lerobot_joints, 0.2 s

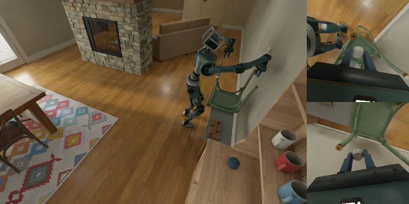R joints 110 23 -93 54 -78 104 -163, 583 -193 1160, 1 0 -100, -26 97 0, 33. L joints 136 57 -105 123 -57 97 165, 323 217 1157, 0 0 -100, 98 18 0, 33. Torso joints 415. Base. Camera -266 -1763 2033, -15 71 -69, 98 20 0
{"right_j1.pos": 109.9, "right_j2.pos": 22.8, "right_j3.pos": -93.1, "right_j4.pos": 53.8, "right_j5.pos": -77.8, "right_j6.pos": 104.1, "right_j7.pos": -163.1, "right_grip.pos": 30, "left_j1.pos": 135.9, "left_j2.pos": 56.9, "left_j3.pos": -105.2, "left_j4.pos": 123.3, "left_j5.pos": -56.6, "left_j6.pos": 96.9, "left_j7.pos": 165.2, "left_grip.pos": 30, "t1.pos": 414.8, "forward.pos": 0.0, "left.pos": 0.0, "turn_left.pos": 0.0}

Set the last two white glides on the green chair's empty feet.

{"right_j1.pos": 107.6, "right_j2.pos": 24.8, "right_j3.pos": -94.3, "right_j4.pos": 51.0, "right_j5.pos": -79.5, "right_j6.pos": 102.2, "right_j7.pos": -162.5, "right_grip.pos": 20, "left_j1.pos": 134.3, "left_j2.pos": 59.0, "left_j3.pos": -105.7, "left_j4.pos": 127.7, "left_j5.pos": -58.6, "left_j6.pos": 95.0, "left_j7.pos": 164.5, "left_grip.pos": 20, "t1.pos": 414.8, "forward.pos": 0.0, "left.pos": 0.0, "turn_left.pos": 0.0}
